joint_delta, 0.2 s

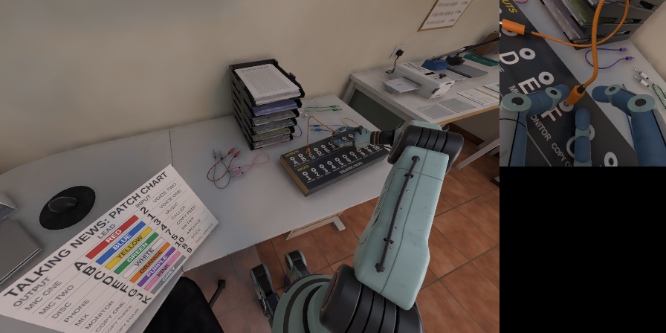R joints 57 61 58 74 81 -35, 498 -433 824, 72 51 -47, 58 -81 1, 28, tips 0 -26 147, 19 11 146, -16 9 146. Torso joints 150. Base. Camera 53 184 1394, 58 -21 -79, -34 -94 0

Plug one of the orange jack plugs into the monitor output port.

R482456515411441553498t500505500i500501500m497502501 B500500500
